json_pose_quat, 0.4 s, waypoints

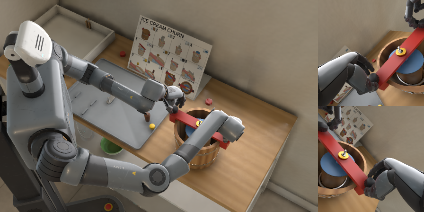R 702 -47 236, 0 0 -100, 51 86 0, 29, tips 17 24 124, 26 69 124, 6 69 124, -13 40 66. L 533 135 245, 0 0 -100, -87 -49 0, 32, tips 17 -22 124, 26 -71 125, 6 -70 125, -13 -40 66. Base. Camera 260 -834 1572, 13 59 -79, 97 -23 -2
{"right": {"position": [0.702, -0.047, 0.236], "rotation": [0.000, -0.267, -0.964, 0.002], "gripper": 0.029, "thumb": [0.017, 0.024, 0.124], "index": [0.026, 0.069, 0.124], "middle": [0.006, 0.069, 0.124], "ring": [-0.013, 0.040, 0.066]}, "left": {"position": [0.533, 0.135, 0.245], "rotation": [0.002, -0.865, 0.503, 0.001], "gripper": 0.032, "thumb": [0.017, -0.022, 0.124], "index": [0.026, -0.071, 0.125], "middle": [0.006, -0.070, 0.125], "ring": [-0.013, -0.040, 0.066]}, "base": [0.000, 0.000, 0.000]}

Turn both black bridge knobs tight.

{"right": {"position": [0.701, -0.045, 0.237], "rotation": [0.005, -0.131, -0.991, -0.002], "gripper": 0.025, "thumb": [0.017, 0.023, 0.124], "index": [0.025, 0.067, 0.125], "middle": [0.006, 0.066, 0.125], "ring": [-0.013, 0.040, 0.067]}, "left": {"position": [0.534, 0.134, 0.245], "rotation": [0.004, -0.925, 0.381, -0.001], "gripper": 0.023, "thumb": [0.017, -0.028, 0.123], "index": [0.025, -0.066, 0.124], "middle": [0.006, -0.065, 0.125]}}
